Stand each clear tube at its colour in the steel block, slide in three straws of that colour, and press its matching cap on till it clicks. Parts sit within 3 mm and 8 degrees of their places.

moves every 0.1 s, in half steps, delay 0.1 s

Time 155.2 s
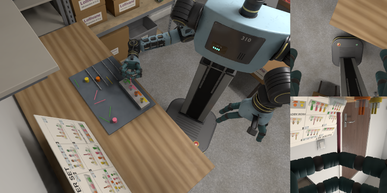C558 R489706401493500400600500493000t519495609i519506609m481505608r481495608e566690472 L583649314500600500412500548112t519566631i519434631m481434631r481566631e655620314

R500514500
R502514500
R502514500
R502514500
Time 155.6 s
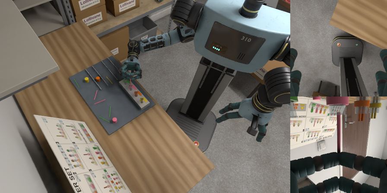C558 R489708401493500400600499493000t519495609i519506609m481505608r481495608e565690472 L583649314500600500412500548112t519566631i519434631m481434631r481566631e655620314

R502514500
R502514500
R500514502
R500514502
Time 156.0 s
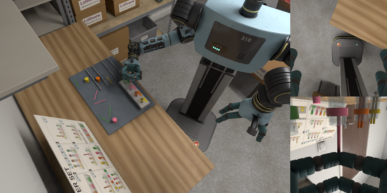C558 R489711401493500400600499493000t519495609i519506609m481505608r481495608e565691471 L583649314500600500412500548112t519566631i519434631m481434631r481566631e655620314

R500514502
R502514500
R502514500
R502514500t500510491i500483483
